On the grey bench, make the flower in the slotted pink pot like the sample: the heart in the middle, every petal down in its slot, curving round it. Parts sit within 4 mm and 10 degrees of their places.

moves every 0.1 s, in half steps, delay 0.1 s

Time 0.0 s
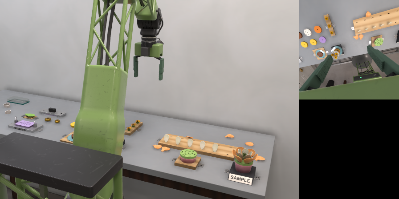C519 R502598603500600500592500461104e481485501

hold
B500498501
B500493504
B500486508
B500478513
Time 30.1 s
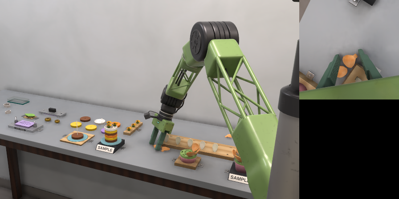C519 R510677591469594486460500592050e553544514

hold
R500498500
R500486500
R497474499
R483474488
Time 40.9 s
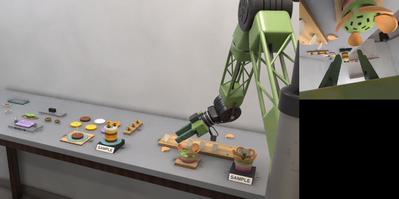C519 R530654570422562510497511401045e583519498

R478518536512440474500
R479524538511440470500
R479530538511440465500
R481540537510444461500
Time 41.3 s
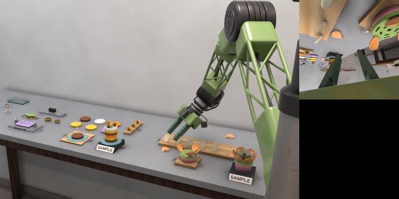C519 R526658578438577482545516412045e574529506

R485546532508454462500
R488548526505466470500
R494544514502478481500
R498538505499490489500
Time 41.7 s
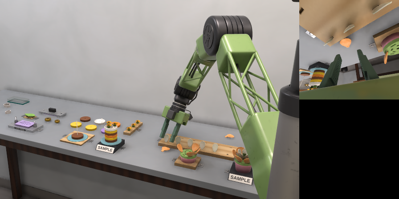C519 R522667585469590470575504434045e561540514

R498520501
hold
hold
hold
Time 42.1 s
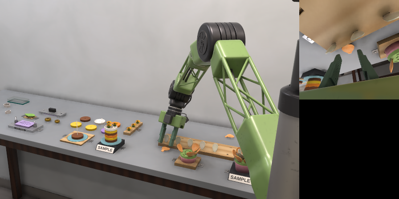C519 R522672586475591468578500437045e558544516

R502510499
R502518499500498500500
R500522500
R498520501
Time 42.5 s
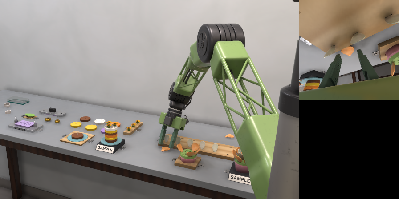C519 R522675586475591468579500438045e558545517

R501514502
R500508500500500500493
R500504500
R500502500
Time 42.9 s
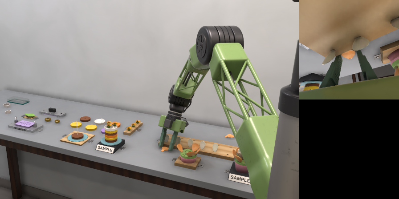C519 R522677586475591468579500438039e558547518

hold
R500496500
R500480500502500499500
R502462504506500495500
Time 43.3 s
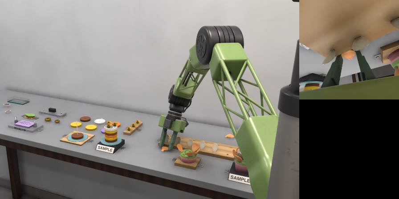C519 R522677586475591468579500438039e558547518

R505448515517498480500
R510446529527496469500
R513454538536494461500
R517468543541494457500
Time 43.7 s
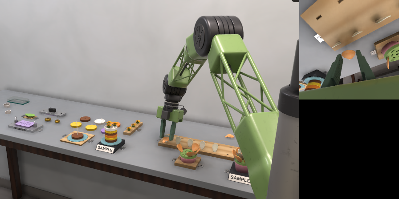C519 R524666591491598482579496439039e555539511

R516474546542494459500
R515480546541492466500
R516488546539490471500
R514490545540488473500
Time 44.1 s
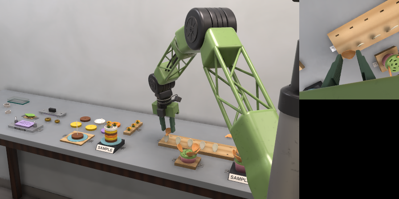C519 R527661600519597512581492442039e547533504

R514494545537486477500
R511500544535484485500
R514508545533484490500
R513512543529482492500
